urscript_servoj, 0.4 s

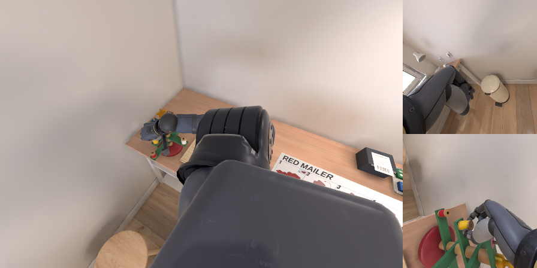R joints -22 48 5 118 25 -52 -6, 431 -416 179, 17 -39 -90, 92 39 0, 10, tips 15 29 124, 16 64 125, 7 45 63, -10 43 56, -22 42 51. L joints 9 79 -75 121 -28 -64 125, 338 410 118, 23 12 -97, -88 -41 -26, 0, tips 21 -44 80, 18 -48 125, 6 -43 74, -10 -40 66, -22 -39 60. Torso joints 881. Base. Head -71 52. Camera 74 -71 785, 20 -58 -79, -95 -32 0
servoj([-0.3764, 0.8424, 0.0800, 2.0584, 0.4349, -0.9032, -0.1123]) # right
rq_move(228) # right
set_thumb([0.015, 0.029, 0.124]) # right
set_index([0.016, 0.064, 0.125]) # right
set_middle([0.007, 0.045, 0.063]) # right
set_ring([-0.010, 0.043, 0.056]) # right
set_little([-0.022, 0.042, 0.051]) # right
servoj([0.1538, 1.3848, -1.3060, 2.1063, -0.4804, -1.1240, 2.1770]) # left
rq_move(255) # left
set_thumb([0.021, -0.044, 0.080]) # left
set_index([0.018, -0.048, 0.125]) # left
set_middle([0.006, -0.043, 0.074]) # left
set_ring([-0.010, -0.040, 0.066]) # left
set_little([-0.022, -0.039, 0.060]) # left
set_torso([0.881])
set_base([0.000, 0.000, 0.0000])
set_head([-1.2400, 0.9092])

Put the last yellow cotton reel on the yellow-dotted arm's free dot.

rq_move(225) # right
set_thumb([0.015, 0.028, 0.124]) # right
set_index([0.016, 0.066, 0.125]) # right
set_middle([0.006, 0.044, 0.063]) # right
set_thumb([0.022, -0.045, 0.081]) # left
set_index([0.017, -0.048, 0.125]) # left
set_middle([0.006, -0.043, 0.075]) # left
set_base([0.000, 0.000, 0.0002])
